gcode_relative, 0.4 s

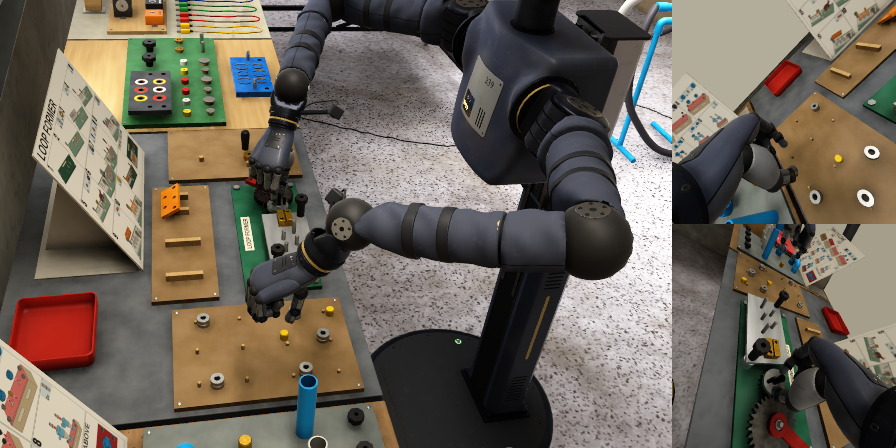R 489 -63 58, -1 3 -100, 51 86 2, 10, tips 15 29 124, 15 65 125, 7 43 68, -10 41 60, -22 40 55. L 555 333 111, 0 0 -100, -98 19 1, 19, tips 15 -23 124, 15 -71 126, 6 -44 74, -10 -41 66, -22 -39 60. Base. Camera 685 1109 890, -21 -77 -60, -97 21 8

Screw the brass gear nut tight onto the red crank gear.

T1 G91 G1 X0.0 Y-4.6 Z27.3 A-1.8 B-0.2 C2.0 S10.9
T1 M100 (index) -0.6 1.4 0.0
T1 M100 (middle) -0.9 -0.2 1.5
T1 M100 (ring) 0.0 0.4 0.9
T1 M100 (little) 1.0 -0.8 2.6
T2 G91 G1 X0.0 Y0.0 Z0.0 A0.0 B0.0 C0.0 S19.2
